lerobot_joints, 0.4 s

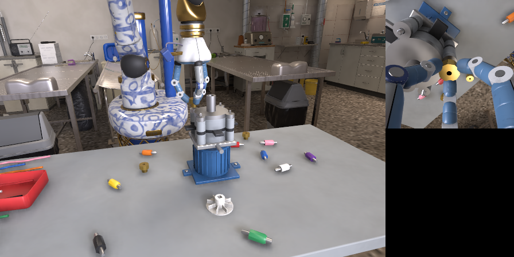R joints 23 24 53 100 -21 67 -150, 475 136 1004, 0 -1 -100, -99 -11 0, 20, tips 0 -18 147, 15 10 147, -15 9 146. Torso joints 494. Base. Camera 1085 -8 1160, -91 21 -36, 23 97 -3
{"j1.pos": 22.9, "j2.pos": 24.2, "j3.pos": 53.1, "j4.pos": 99.7, "j5.pos": -21.3, "j6.pos": 67.1, "j7.pos": -149.7, "grip.pos": 14, "thumb_x.pos": 0.0, "thumb_y.pos": -18.5, "thumb_z.pos": 146.6, "index_x.pos": 15.1, "index_y.pos": 9.6, "index_z.pos": 146.6, "middle_x.pos": -15.2, "middle_y.pos": 9.0, "middle_z.pos": 146.1, "t1.pos": 494.1, "forward.pos": 0.0, "left.pos": 0.0, "turn_left.pos": 0.0}

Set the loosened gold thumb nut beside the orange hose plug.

{"j1.pos": 24.8, "j2.pos": 24.7, "j3.pos": 55.5, "j4.pos": 99.4, "j5.pos": -21.9, "j6.pos": 67.6, "j7.pos": -158.9, "grip.pos": 4, "thumb_x.pos": 0.0, "thumb_y.pos": -7.3, "thumb_z.pos": 142.1, "index_x.pos": 3.2, "index_y.pos": 0.1, "index_z.pos": 139.6, "middle_x.pos": -4.0, "middle_y.pos": 1.7, "middle_z.pos": 140.1, "t1.pos": 494.2, "forward.pos": 0.1, "left.pos": 0.0, "turn_left.pos": 0.0}
